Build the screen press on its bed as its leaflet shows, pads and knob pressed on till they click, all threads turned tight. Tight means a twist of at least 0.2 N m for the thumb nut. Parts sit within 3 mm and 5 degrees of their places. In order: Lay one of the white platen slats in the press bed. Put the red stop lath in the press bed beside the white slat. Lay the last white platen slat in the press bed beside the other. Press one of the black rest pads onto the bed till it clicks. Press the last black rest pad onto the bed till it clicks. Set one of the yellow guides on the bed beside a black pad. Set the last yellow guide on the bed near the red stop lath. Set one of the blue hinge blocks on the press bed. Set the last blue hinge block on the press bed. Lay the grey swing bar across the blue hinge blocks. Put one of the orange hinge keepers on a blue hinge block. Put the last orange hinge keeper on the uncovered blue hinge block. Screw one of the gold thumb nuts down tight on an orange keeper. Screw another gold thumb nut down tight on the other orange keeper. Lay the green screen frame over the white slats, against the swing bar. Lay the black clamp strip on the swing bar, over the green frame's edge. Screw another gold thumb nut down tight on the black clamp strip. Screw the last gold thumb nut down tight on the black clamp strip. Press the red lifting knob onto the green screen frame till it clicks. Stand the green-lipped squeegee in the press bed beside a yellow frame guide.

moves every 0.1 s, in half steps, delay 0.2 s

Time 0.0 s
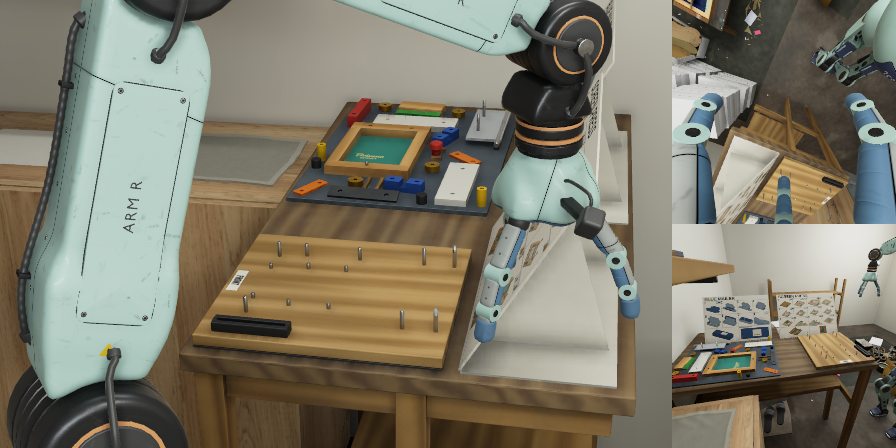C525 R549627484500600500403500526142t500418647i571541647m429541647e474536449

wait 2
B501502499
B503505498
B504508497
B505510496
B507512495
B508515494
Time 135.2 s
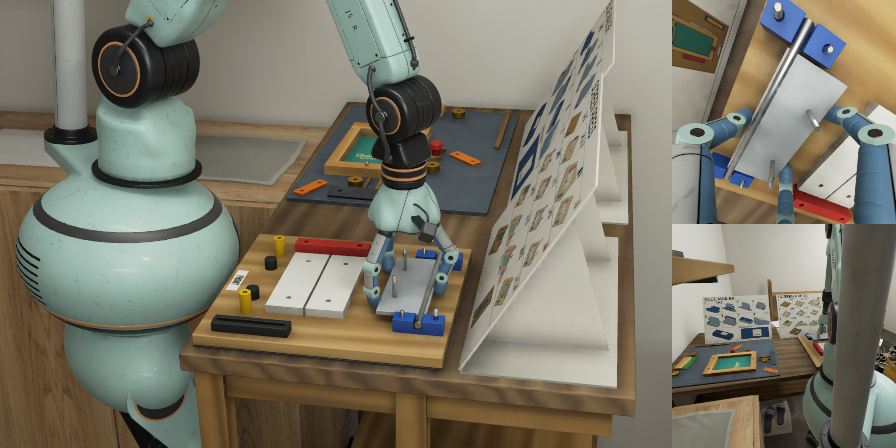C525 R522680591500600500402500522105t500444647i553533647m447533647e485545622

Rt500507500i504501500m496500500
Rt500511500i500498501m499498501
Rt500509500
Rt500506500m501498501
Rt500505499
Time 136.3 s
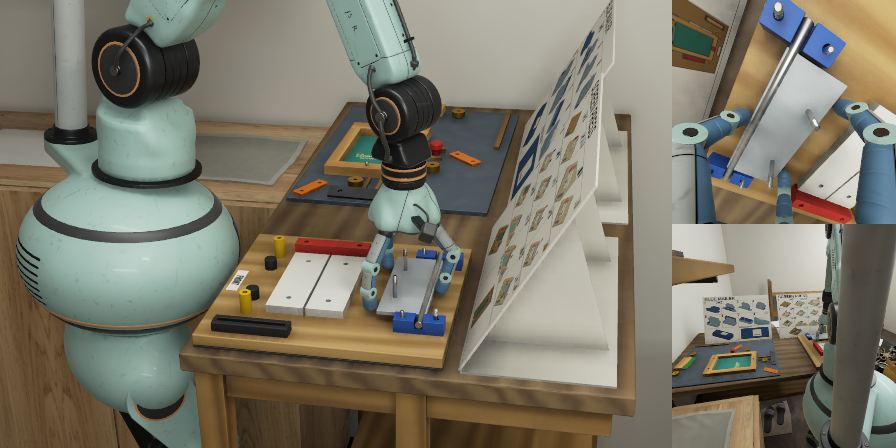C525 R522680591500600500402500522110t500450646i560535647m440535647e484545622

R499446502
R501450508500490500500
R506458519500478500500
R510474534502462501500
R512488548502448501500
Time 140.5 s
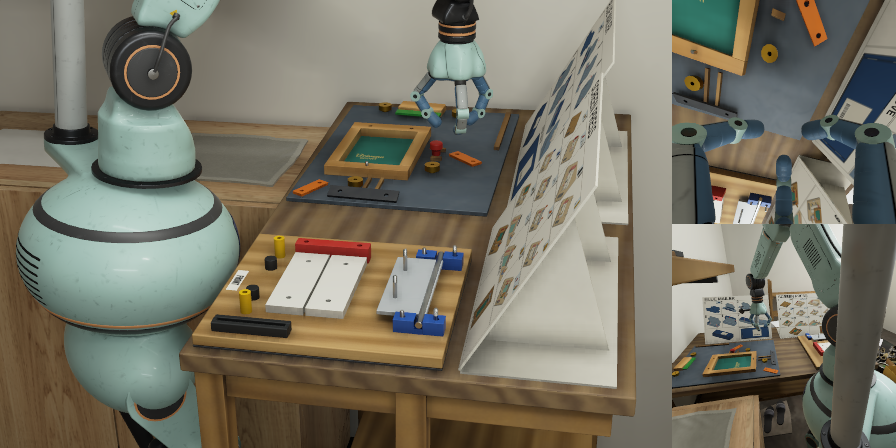C525 R549660692499600499597500474041t500471633i525514633m476514633e485544671

R527504600502414501500t500502496
R524512593501422498500t500505495
R517534566501446498500t500504498
R509552536500470500500i499500500m501499500
R504558512502488501500t500502500i501500500m499500500
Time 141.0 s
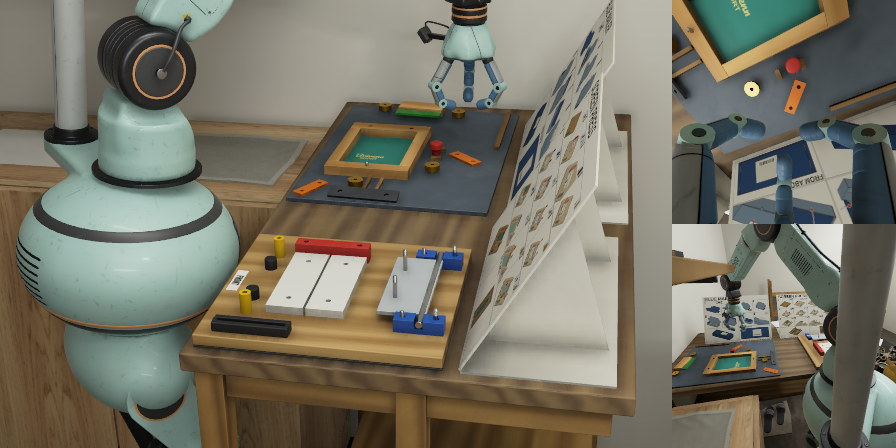C525 R556662719500600499587500549039t500471633i523513633m477514633e492555683

R500554503503496500500i501500500
R501546498501500498500m499500500
R500538500
R500522500
hold
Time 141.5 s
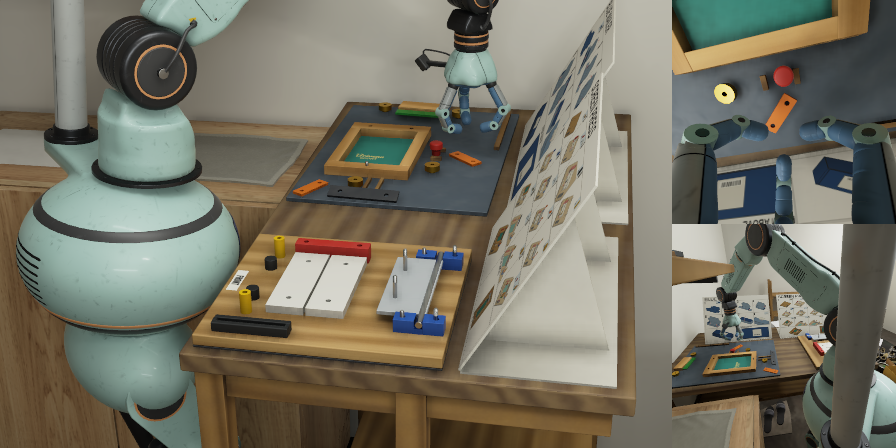C525 R557675722500600499582501557039t500473633i524513633m476514633e496561686

hold
Ri499500500
hold
R500504500
R500512500
R500520500
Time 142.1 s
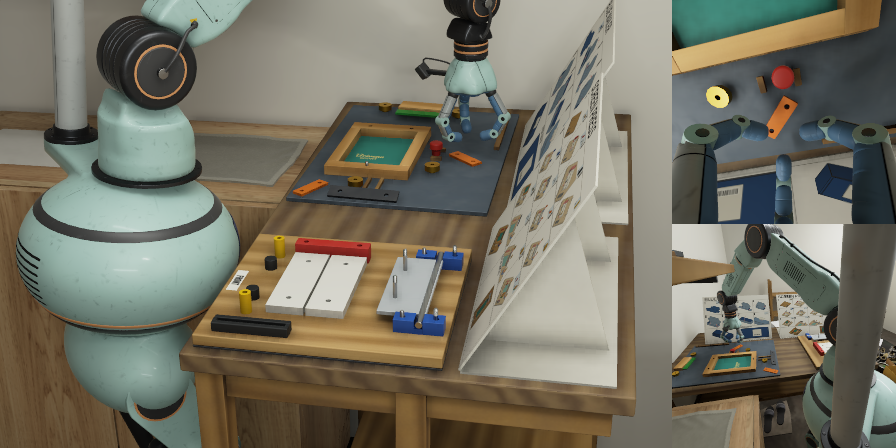C525 R557678722500600500582500557038t500473633i523513633m476513633e497563687

R500524500
R500526500
R500528500
R500526500
R500524500
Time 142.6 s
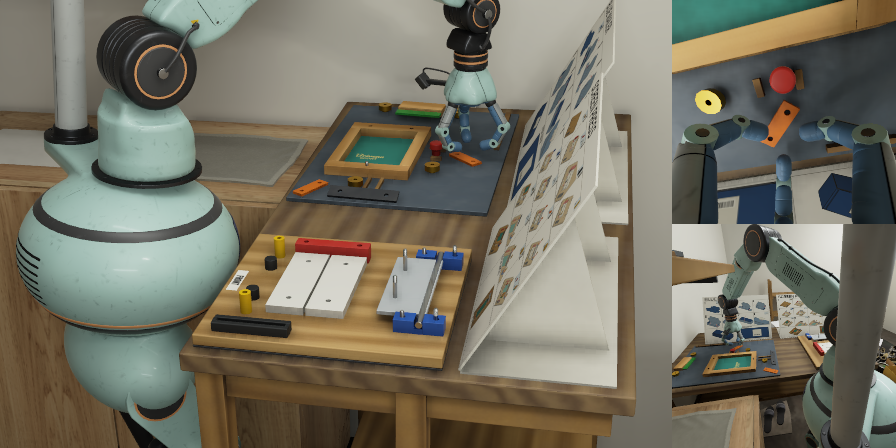C525 R557684722500600499582500557038t500473633i523513633m476513633e499567688

R500516500
R500508500
hold
hold
Rt500505500i496497500m504498500
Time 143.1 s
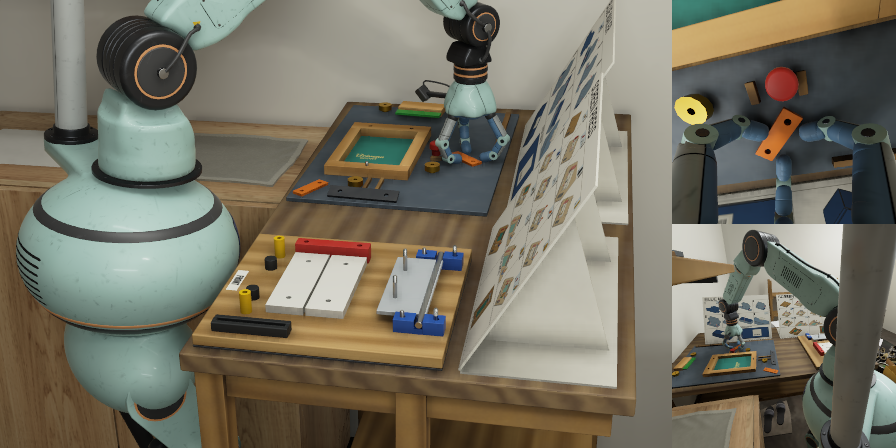C525 R557688722500600500582500557038t500473633i523513632m476513633e500569689

hold
Rm504498500
Rt500498500i496498500m504498500
Rt500498500i496498500m504497500
Ri496497500m504497500
Ri496497500m504497500
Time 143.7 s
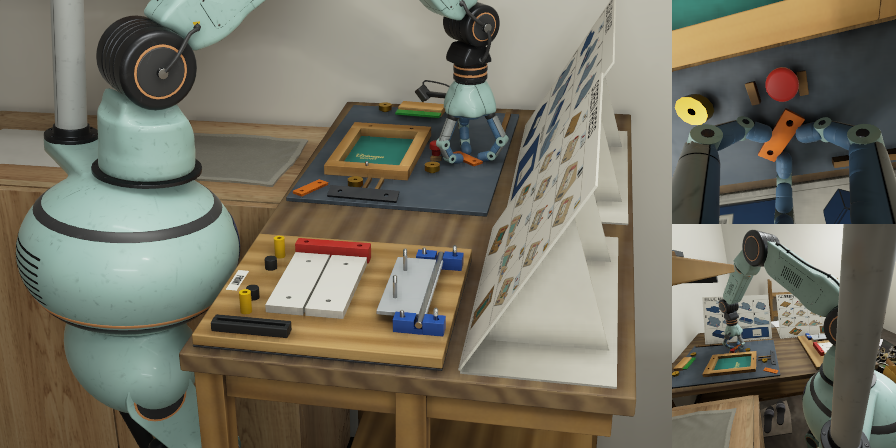C525 R557688722500600500582500557030t500476633i519511633m481511633e500569689

Ri496497500m505497500
Ri495497500m505497500
Ri495497500m505497500
Ri500500499m505497499
Rm505496499
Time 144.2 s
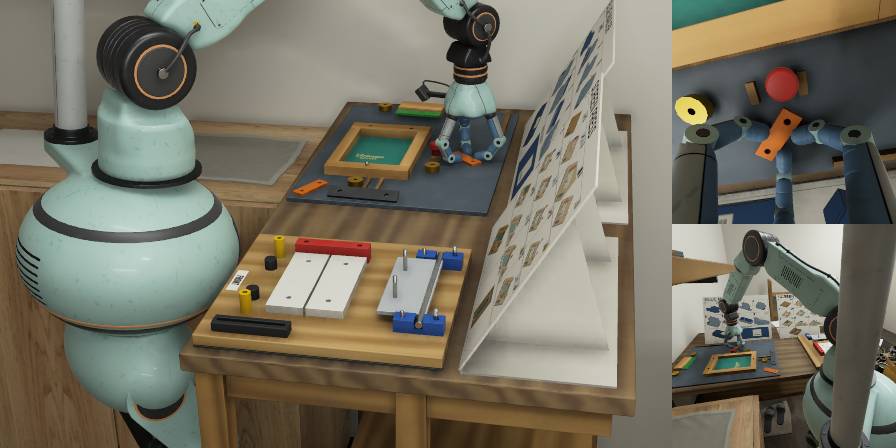C525 R557688722500600500582500557023t500474633i514508633m486509633e500568689

Rm505496499
Rm505496499
Rm505496499
Rm505495498
Rm505495498
Rm505495498
Rt500505499m502497498
Rt500507498i497498498m505495496
Rt500508497i496497497m505495495
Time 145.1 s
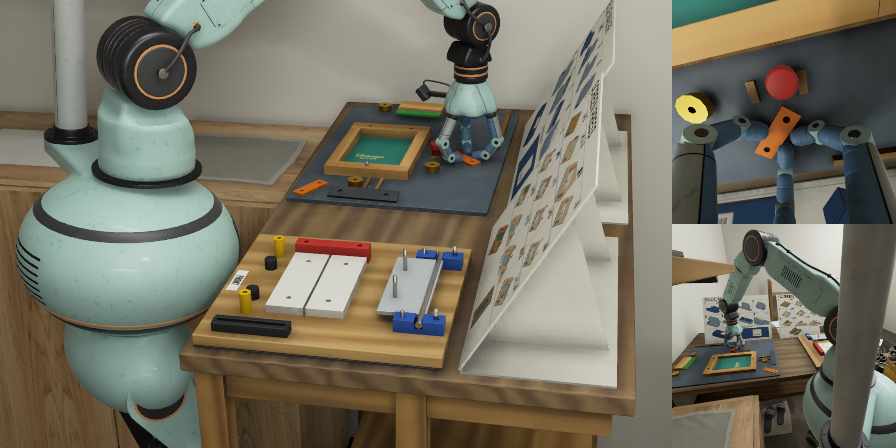C525 R557688722500600499582500557020t500473633i514508632m492507634e500568689

Ri496498498
hold
Rt500506498i499497499
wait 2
R500492500
R500480500m502493497
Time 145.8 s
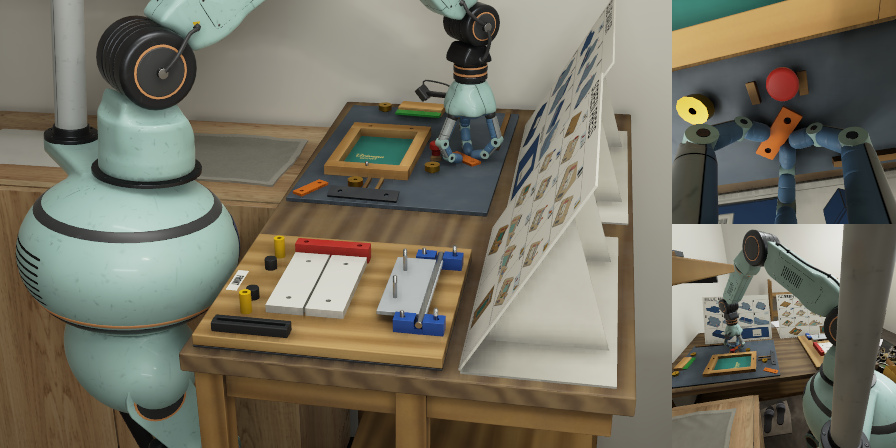C525 R557688722500600499582500557017t500475633i511508631m494508633e500568689

R500466500
R500454500
R500436500i499498499m502494497
R500420497
R494420474500496500500
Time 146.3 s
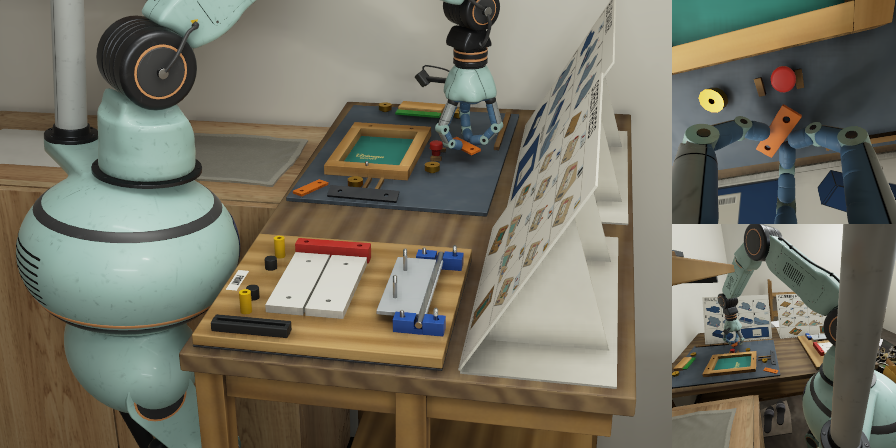C525 R557677722500600500582500557016t500475634i511507631m495507632e497562687

R489432446499492502500
R484460415499488502500
R479488392497486500500
R477500383496484502500
R477500381496482502500
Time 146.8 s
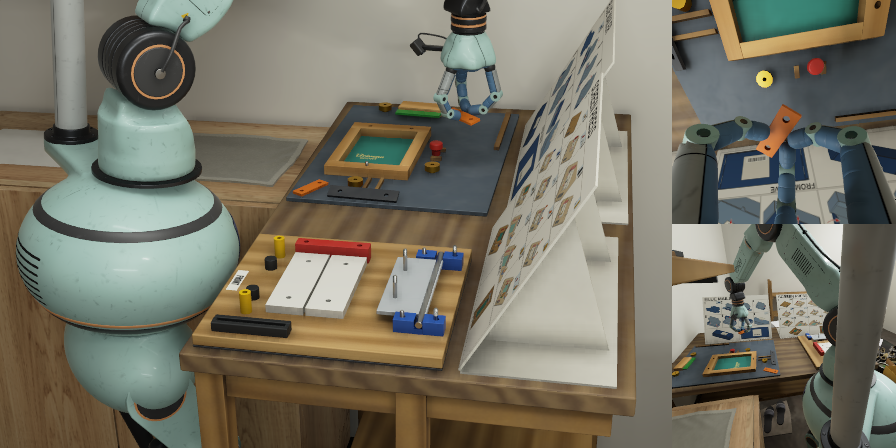C525 R553663705500600499577500563016t500475634i511507630m495507632e489549676

R477500383496484502500
R477500383496484502500
R479502382496482502500
R477500383497484500500
R477500383497484500500
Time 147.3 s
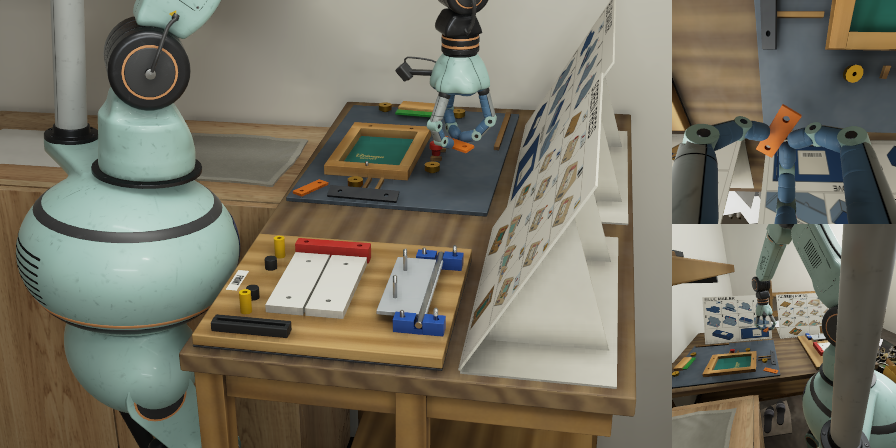C525 R548663675499600497567503574016t500475634i511507630m495507632e485542665

R477500383496484502500
R479500382496484502500
R477500383496484502500
R479500382496484502500
R477500381496482502500
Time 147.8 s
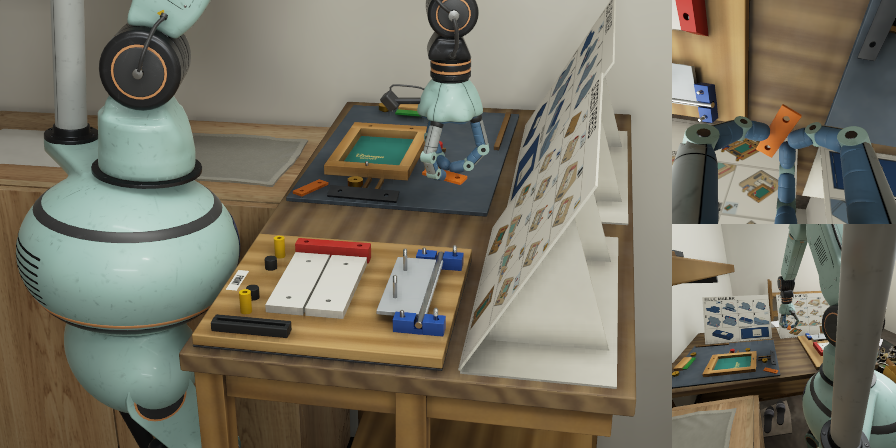C525 R540663640499600495553504584016t500475634i511507630m495507632e481538649

R477500383496482502500
R480500383496484502500
R480500383496484502500
R479500382496484502500
R479500382496484502500
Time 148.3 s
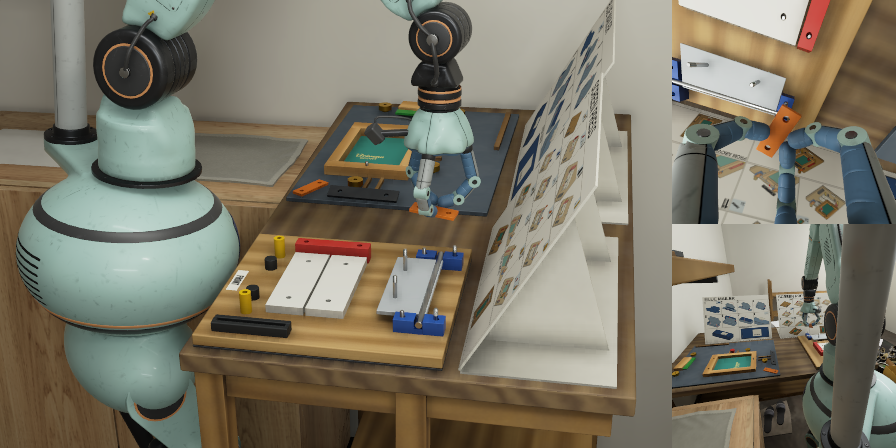C525 R534663607498600494539507592015t500475634i511507630m495507632e480538636

R480500383496484502500
R480502383496484502500
R482508391496484502500
R486528419496488502500
R492548453497494500500
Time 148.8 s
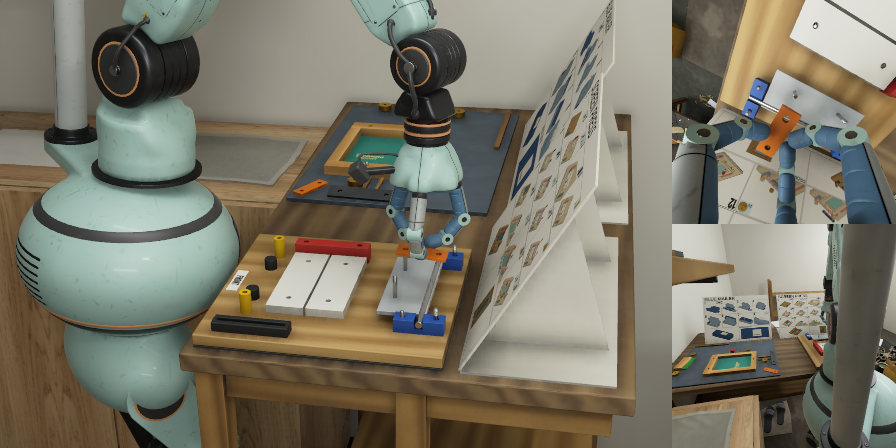C525 R528664575498600492524509597015t500475634i511507630m495507632e480542621

R498550479497498500500
R502538494
R502520501
hold
hold
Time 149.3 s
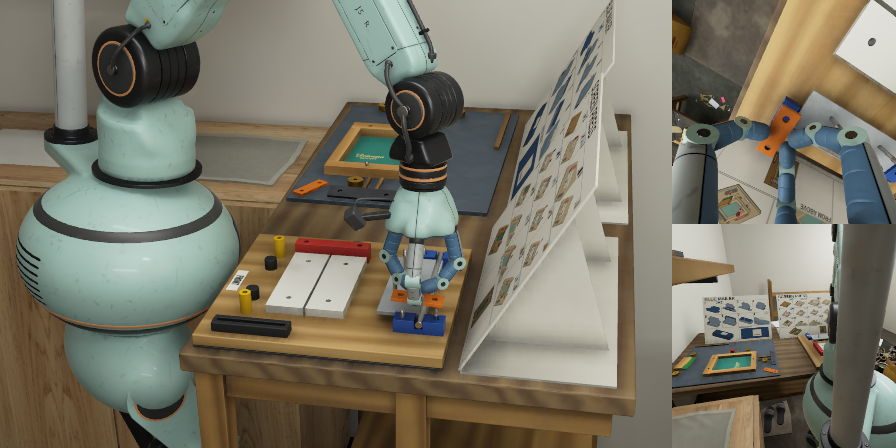C525 R527674569498599490521510597015t500475634i511507630m495507632e485548615

R500500500
hold
R500500500498500499500
R500500500497500498500
R502500501
R502502501498500499500
R500502500498500496500
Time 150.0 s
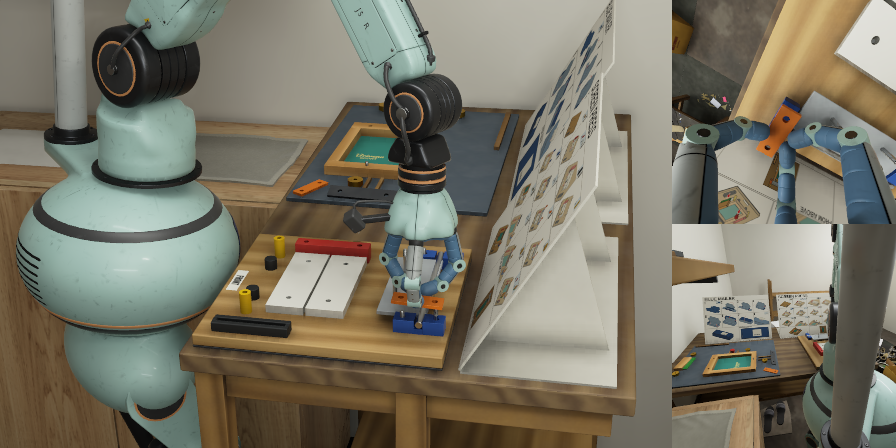C525 R527674569499599489522511597015t500475634i511507630m495507632e485547615

hold
R500500500498500499500
R502500501497500498500
hold
R499500502498502499500
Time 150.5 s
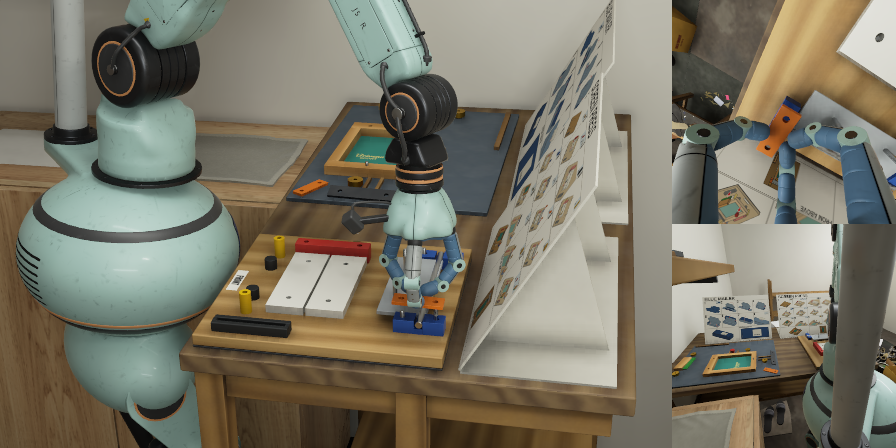C525 R527675569500599487522512597015t500475634i511507630m495507632e484547616

R499502502498502499500
R500502500497500498500
R502502501497500498500
hold
R500500500500500497500
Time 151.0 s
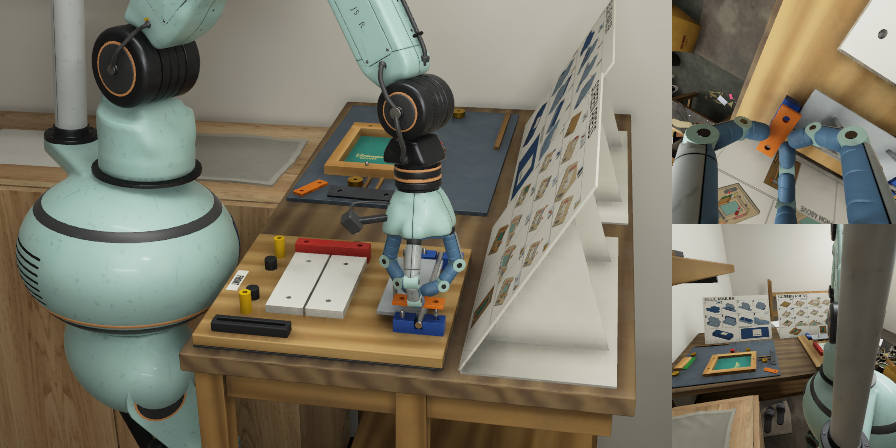C525 R527675569503599484523515596015t500475634i511507630m495507632e484546617

R500502500498500496500
R500506500
R500512500
R500514500
R500516500
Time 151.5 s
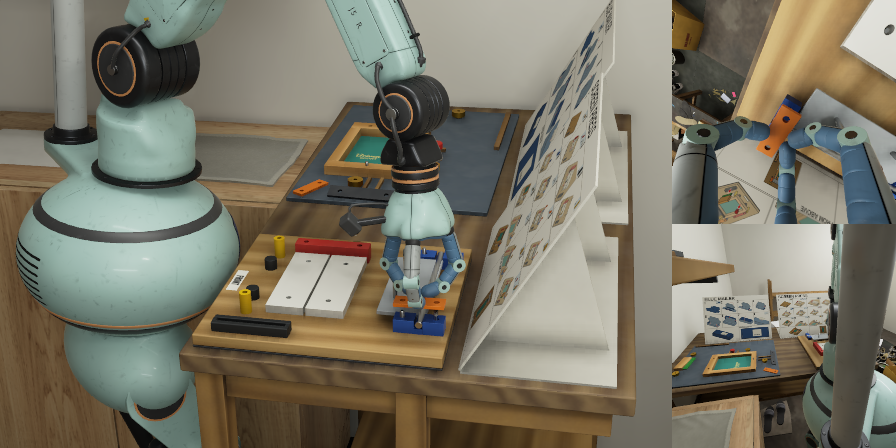C525 R527676569505598483523515596015t500475634i511507630m495507632e484547616

R500516500
R500514500
R500510500
hold
hold
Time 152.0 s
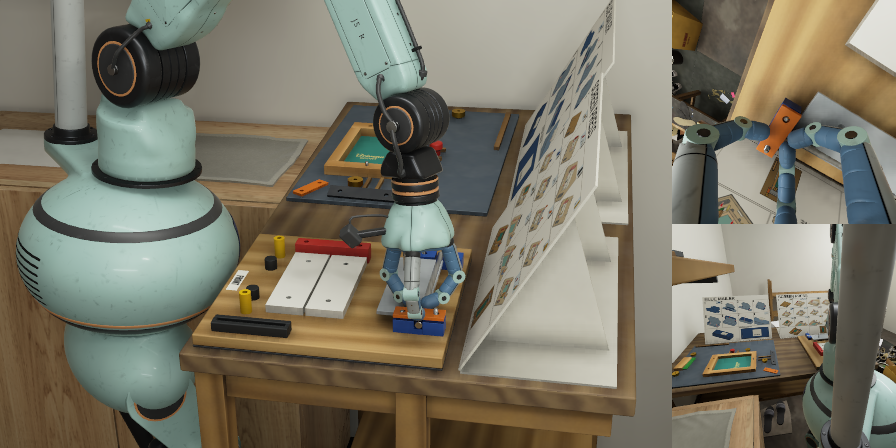C525 R527680569504598483523515596015t500474634i511507630m495507632e486549615

Rt500505497i500499500m501496498
Rt500502499m500499499
Rt500499500i501501500m499501500
Rt500497500i503502500m497502500
Rt500494500i505503500m495503500
Rt500492499i511506501m484507501
Rt500498499i512507502m485505501
Rt500504499i512506502
Ri506503501
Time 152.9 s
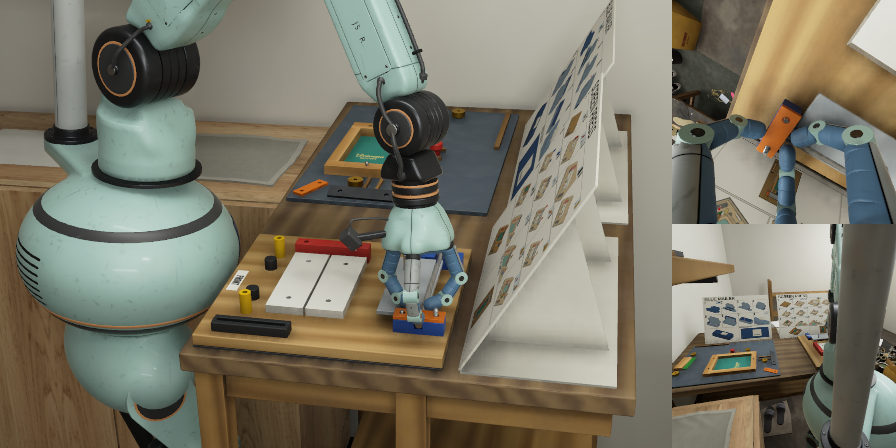C525 R527680569504598483523515596027t500469634i516510630m489510632e486549615

Rt500504499i500500501
Rm499500500
Rt500501500i498499501m499500500
R500500500i498499501
R500498500m499500500
R500482500
